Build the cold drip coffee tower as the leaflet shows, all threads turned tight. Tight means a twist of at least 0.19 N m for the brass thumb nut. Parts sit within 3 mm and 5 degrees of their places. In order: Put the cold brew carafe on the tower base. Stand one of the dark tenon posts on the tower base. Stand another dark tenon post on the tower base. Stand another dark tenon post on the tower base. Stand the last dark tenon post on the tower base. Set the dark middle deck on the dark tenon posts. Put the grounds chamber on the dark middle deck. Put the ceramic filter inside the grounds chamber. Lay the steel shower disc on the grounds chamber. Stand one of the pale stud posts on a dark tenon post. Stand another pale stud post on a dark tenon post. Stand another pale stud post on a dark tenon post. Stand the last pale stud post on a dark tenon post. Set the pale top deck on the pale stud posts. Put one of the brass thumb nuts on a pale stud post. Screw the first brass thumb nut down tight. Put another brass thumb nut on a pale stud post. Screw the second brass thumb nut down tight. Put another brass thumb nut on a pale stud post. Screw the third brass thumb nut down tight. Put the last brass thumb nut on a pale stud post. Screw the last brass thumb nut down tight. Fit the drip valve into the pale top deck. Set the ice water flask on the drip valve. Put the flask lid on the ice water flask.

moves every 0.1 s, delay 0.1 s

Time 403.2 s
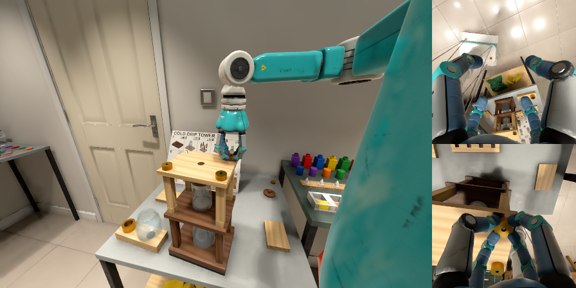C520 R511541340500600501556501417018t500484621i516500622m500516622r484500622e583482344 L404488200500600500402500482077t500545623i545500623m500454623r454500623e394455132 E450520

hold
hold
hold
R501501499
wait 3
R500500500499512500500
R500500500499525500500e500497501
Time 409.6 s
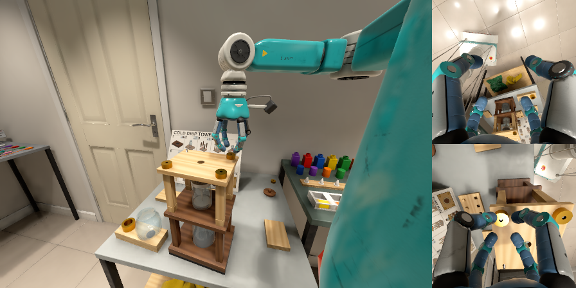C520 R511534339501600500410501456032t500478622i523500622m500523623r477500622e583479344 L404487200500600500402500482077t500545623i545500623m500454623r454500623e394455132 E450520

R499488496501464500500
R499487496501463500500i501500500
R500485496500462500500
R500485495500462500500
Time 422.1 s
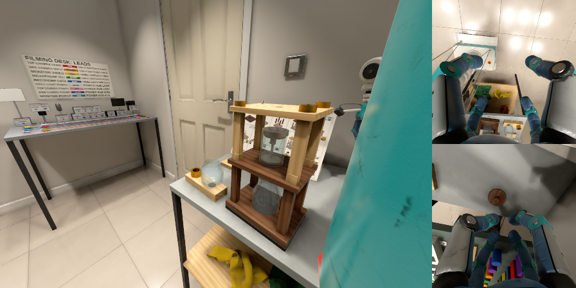C520 R628539358515599492593489536022t500482623i517500623m500518623r482500623e615443304 L404487200500600500402500482077t500545623i545500623m500454623r454500623e391459134 E450520

R543529512500508497500e483522542
R532522509e481517536
R522516507500501498500e480515532
R519514505e477517532
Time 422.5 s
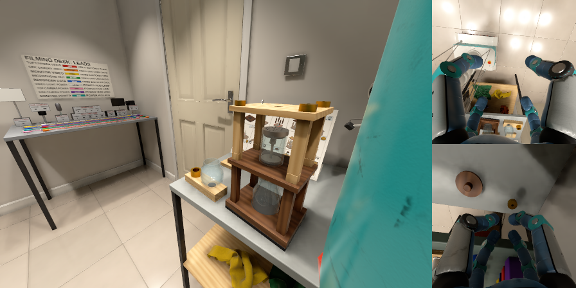C520 R646551362517598490595486527022t500482623i517500623m500518623r482500623e609452320 L404487200500600500402500482077t500545623i545500623m500454623r454500623e391459134 E450520

R518517505
R513525504
R507530503501500500500e491534516
R504526500e497526507
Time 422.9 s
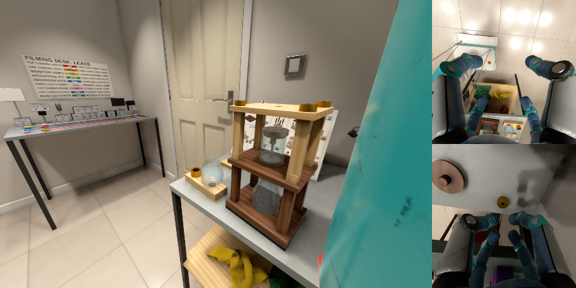C520 R653559365518598489595485527022t500482623i517500623m500518623r482500623e600463333 L404487200500600500402500482077t500545623i545500623m500454623r454500623e391459134 E450520

R502517498e501516502
R500508500
hold
hold
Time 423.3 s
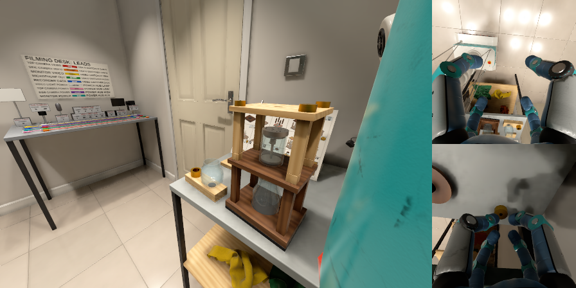C520 R654568365518598490595485527022t500482623i517500623m500518623r482500623e599471335 L404487200500600500402500482077t500545623i545500623m500454623r454500623e391459134 E450520

hold
hold
hold
hold
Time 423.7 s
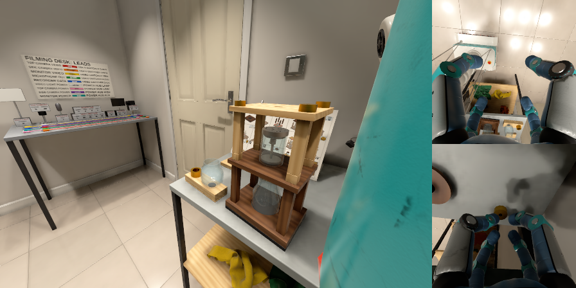C520 R654568365518598490595485527022t500482623i517500623m500518623r482500623e599471335 L404487200500600500402500482077t500545623i545500623m500454623r454500623e391459134 E450520

R499498500
hold
hold
hold
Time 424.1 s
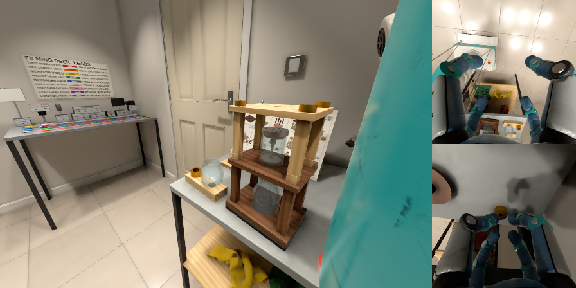C520 R654568365519598490595485527022t500482623i517500623m500518623r482500623e599470335 L404487200500600500402500482077t500545623i545500623m500454623r454500623e391459134 E450520

R502501496499500500500
R503503493497500500500
R502508494
R501511498
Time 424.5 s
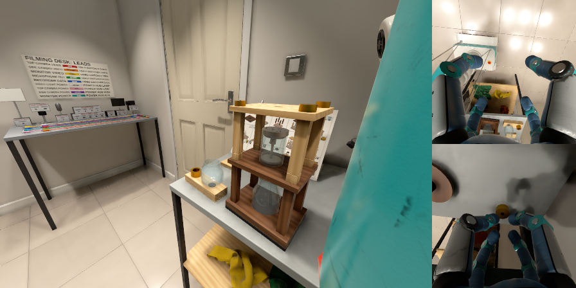C520 R654568364519598488595485527022t500482623i517500623m500518623r482500623e599471335 L404487200500600500402500482077t500545623i545500623m500454623r454500623e391459134 E450520

R501513499e501512499
R502512499e503512498
R503511498e502513498
R504509497e503511498
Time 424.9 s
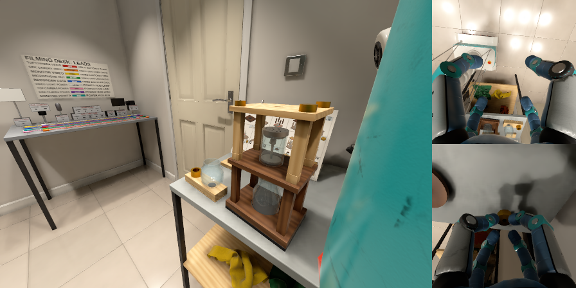C520 R655574363519597488595485527022t500482623i517500623m500518623r482500623e600477335 L404487200500600500402500482077t500545623i545500623m500454623r454500623e391459134 E450520

R503505498e504506497
Re501501498
hold
hold
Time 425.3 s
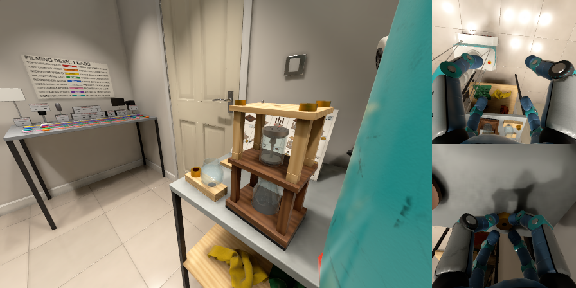C520 R656576362519597488595485527022t500482623i518500623m500518623r482500623e601479334 L404487200500600500402500482077t500545623i545500623m500454623r454500623e391459134 E450520

hold
hold
Rt500494500i506500500m500506500r494500500
hold
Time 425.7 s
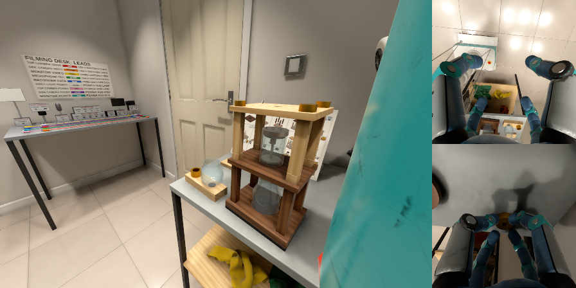C520 R656577362519597488595485527022t500482623i518500623m500518623r482500623e601479334 L404487200500600500402500482077t500545623i545500623m500454623r454500623e391459134 E450520

hold
hold
hold
hold
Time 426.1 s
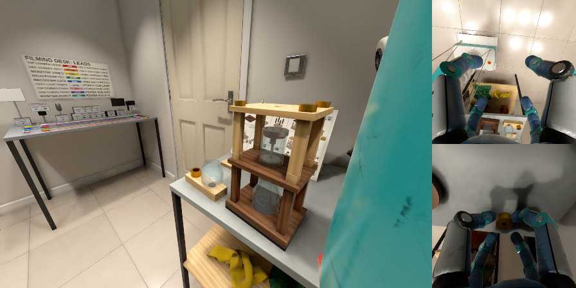C520 R656577362519597488595485527034t500476623i523500623m500523623r477500623e601479334 L404487200500600500402500482077t500545623i545500623m500454623r454500623e391459134 E450520

R500500500
R501503500
R501505499
R502505499
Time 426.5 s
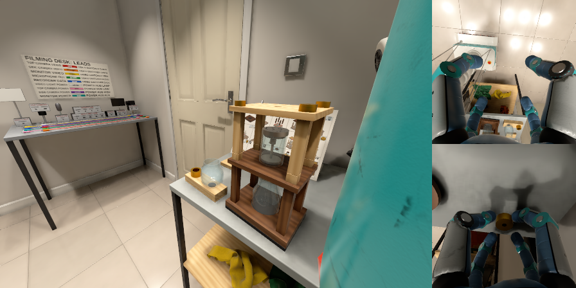C520 R656577362519597488595485527034t500476623i523500623m500524623r477500623e601480334 L404487200500600500402500482077t500545623i545500623m500454623r454500623e391459134 E450520

R502504499
hold
hold
Ri501500500
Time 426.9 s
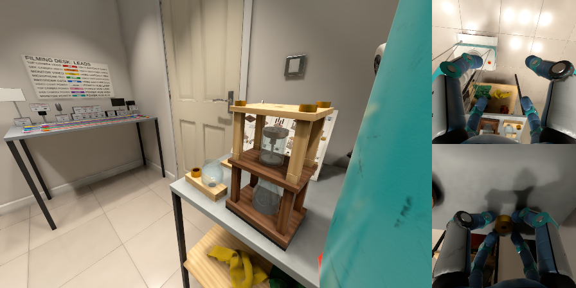C520 R657579362518598488595485527034t500476623i523500623m500524623r477500623e601482334 L404487200500600500402500482077t500545623i545500623m500454623r454500623e392459134 E450520

hold
Rt500505500i495500500m500494500r505500500
hold
Rr505500500
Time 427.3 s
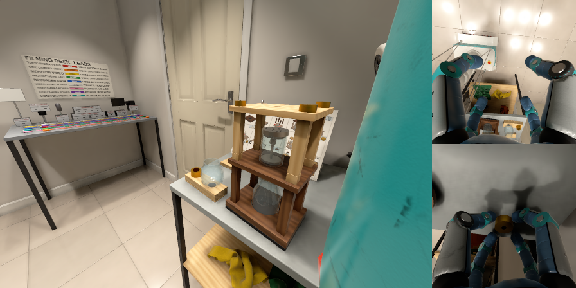C520 R656579362518598488595486527032t500477623i523500623m500523623r477500623e601482334 L404487200500600500402500482077t500545623i545500623m500454623r454500623e391459134 E450520

Rt500504500i495500500m500494500r505500500
Ri495500500m500494500r505500500
Rt500499500i501500500m500499499r505500500
Rt500512494i482500491m500481489r518500490
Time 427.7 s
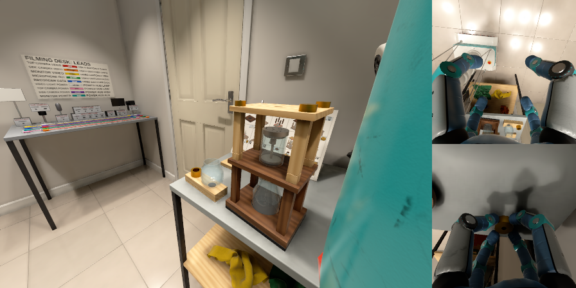C520 R656579362518598488595485527023t500482623i518500624m500518624r482500624e601482334 L404487200500600500402500482077t500545623i545500623m500454623r454500623e391459134 E450520

Rt500524485i467500476m500466474r533500475
Rt500532476i458500461m500458460r541500460
Ri459500462m500459462r540500462
R499498500m500460464r538500465
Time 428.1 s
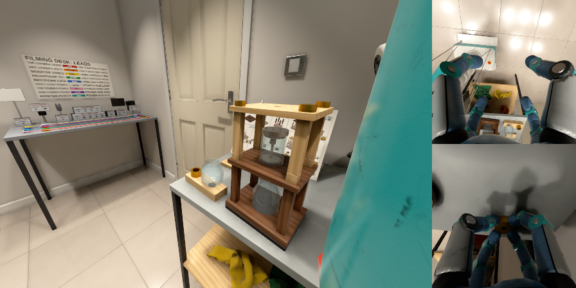C520 R657579362519597488595485527018t500483622i517500622m500515622r485500622e601482334 L404487200500600500402500482077t500545623i545500623m500454623r454500623e391459134 E450520

R497494501i461500464r537500465
R495488502500500500500t500529478
R496483502
R497482501e505482497
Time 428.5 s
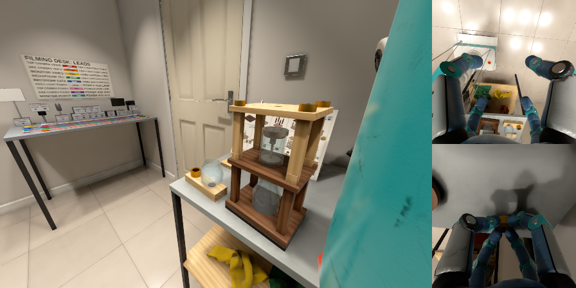C520 R655576362519597488595485527014t500484622i516500622m500511621r487500622e601479334 L404487200499600500402499482077t500545623i545500623m500454623r454500623e391459134 E450520

R498482501
R500480500
R500480500
R500481499
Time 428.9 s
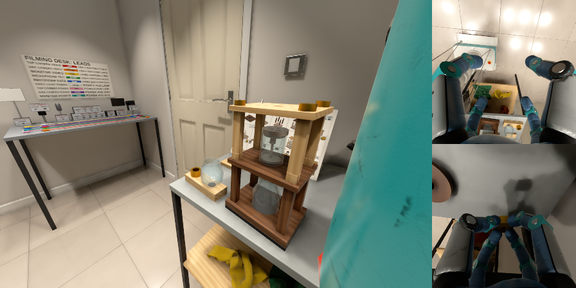C520 R654569363519597488595485527014t500484622i516500622m500512622r487500622e602470333 L404487200499600500402499482077t500545623i545500623m500454623r454500623e391459134 E450520

R500482500
R500486500
R500492500
R500498500
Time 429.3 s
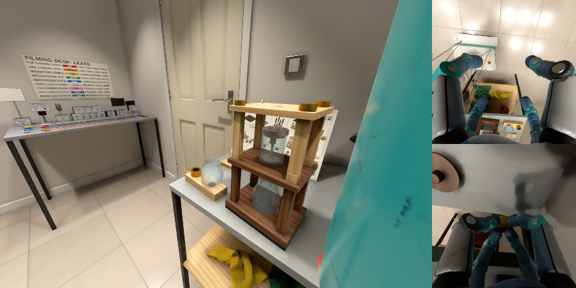C520 R655562363519597488595485527014t500484622i516500622m500512622r487500622e603464331 L404487200499600500402500482077t500545623i545500623m500454623r454500623e391459134 E450520

hold
hold
R500496499e501498499 L500496499e500498500
R500490500e503491498 L500490499e500493500
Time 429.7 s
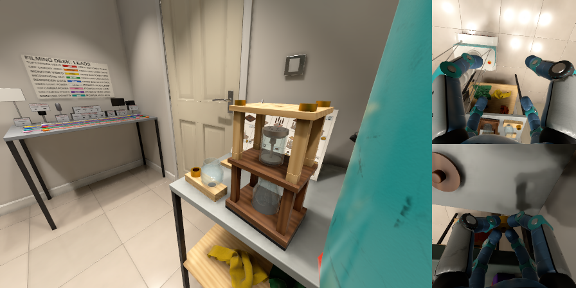C520 R655561363519597488595485527014t500484621i516500622m500512622r487500622e603464331 L404487200500600500402500482077t500545623i545500623m500454623r454500623e391459134 E450520

R501482500e505483496 L501482499e499486501
R501475499e505477496 L501476500e499480501
R500474499e504475496 L500474500e500479502
R499475500i461500464m500463463r538500463e503477497 L500475500e500480501
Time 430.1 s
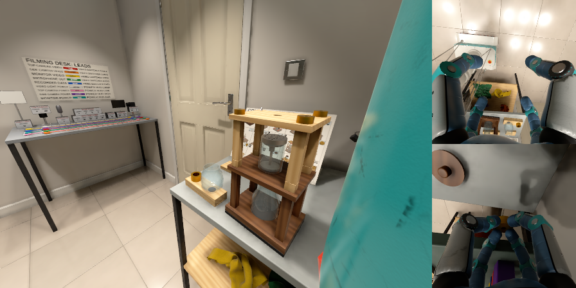C520 R655561363519597488595485527014t500484621i515500622m500512622r486500622e604463330 L404486200499600500402499482077t500545623i545500623m500454623r454500623e391459135 E450520

R500479500e502481498 L500479500e500483500
R500483500e502484499 L500483500e500485500
R501486499e503487499 L500486500e500485499
R501492499e504492499 Le500489498
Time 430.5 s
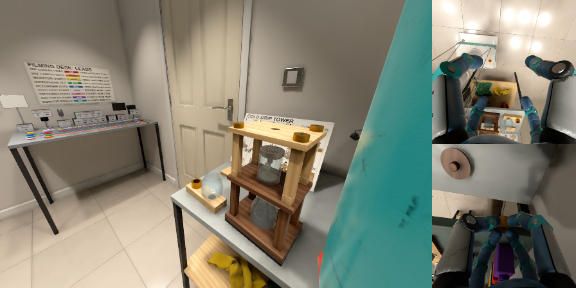C520 R654560363519597488595485528014t500484621i515500622m500512622r486500622e605462329 L404485200500600500402500482077t500545623i545500623m500454623r454500623e391459135 E450520

hold
R500499500
hold
hold
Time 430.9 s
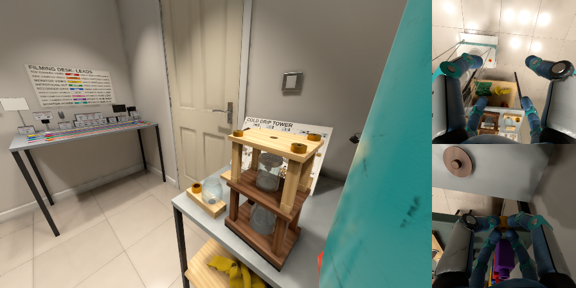C520 R654563363519597488595485527014t500484621i515500622m500512622r486500622e606465328 L404488200500600500402499482077t500545623i545500623m500454623r454500623e391461135 E450520

R498489500
R495480501
R486475500500498500500
R475477497499495501500
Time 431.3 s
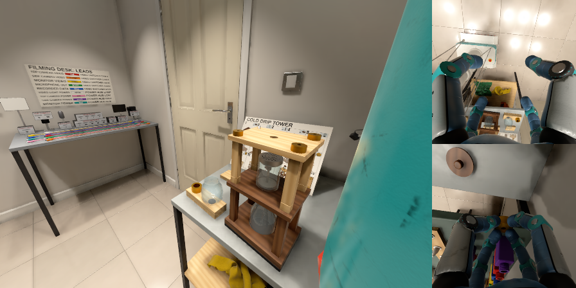C520 R653558363519597488595485528014t500484621i515500622m500512622r486500622e605461328 L404488200499600500402499482077t500545623i545500623m500454623r454500623e391461135 E450520

R465478494499485502500
R457479491499476503500
R450478490499473504500
R446477489498473504500
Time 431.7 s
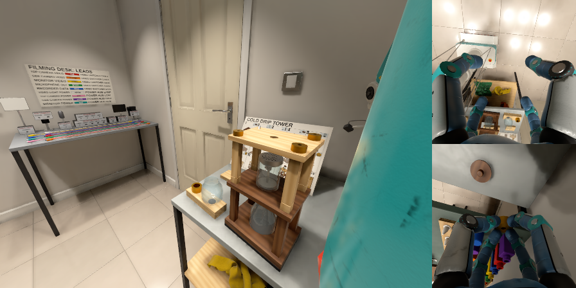C520 R639549361519598491587487547014t500484621i515500622m500512622r486500622e600445325 L404488200499600500402499482077t500545623i545500623m500454623r454500623e391461135 E450520

R445477489498473503500
R444477489498474503500
R444477488498474504500e478470485
R444477488498474504500e483474482
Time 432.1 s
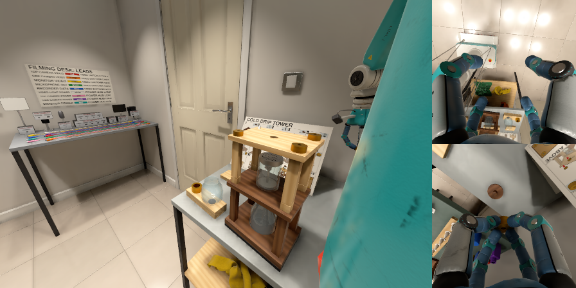C520 R615540357517598496562492578014t500484621i515500622m500512622r486500622e591429319 L404488200499600500402499482077t500545623i545500623m500454623r454500623e391461135 E450520

R444477488498474503500e496480477
R444477489498474504500e509486474
R446477489498474504500e518494476 L501498499
R445477489498474504500e524502480
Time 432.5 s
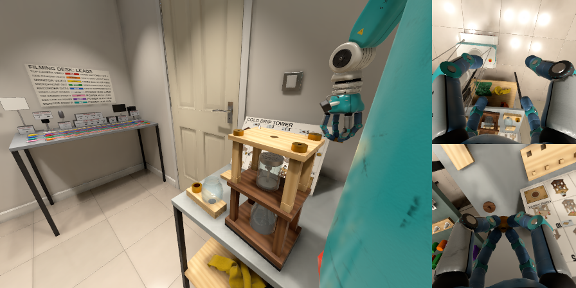C520 R591530352513599499528497596014t500484621i515500622m500512622r486500622e588419310 L404487200500600500402500482077t500545623i545500623m500454623r454500623e391460135 E450520

R445478489499474504500e528511487
R445478489499474503500e528518496
R445477489498474503500e518518506
R444477489498474503500e507516514
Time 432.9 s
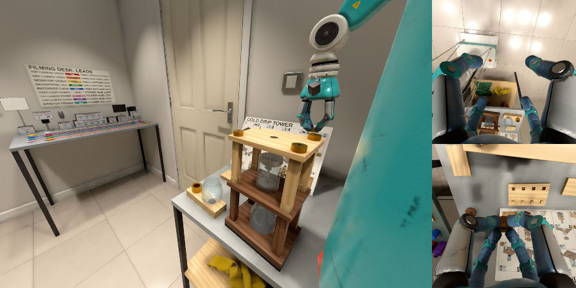C520 R567521347509600502489499599014t500484621i515500622m500512622r486500622e599422304 L404488200500600500402500482077t500545623i545500623m500454623r454500623e391460135 E450520

R444477489498474504500
R446478489498474504500
R454481491498474504500
R463487492498475503500
